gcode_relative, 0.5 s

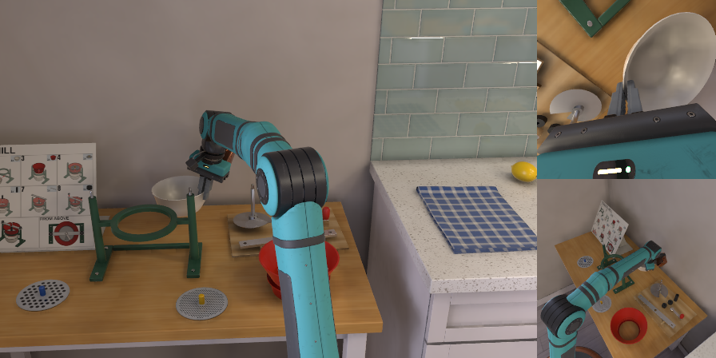R 831 131 118, 14 20 -97, 54 81 24, 6. Camera -683 284 902, 88 -20 -44, -23 -97 0

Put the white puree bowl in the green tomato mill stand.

G91 G1 X-69.6 Y37.2 Z89.8 A0.2 B-0.3 C-12.6 S1.0
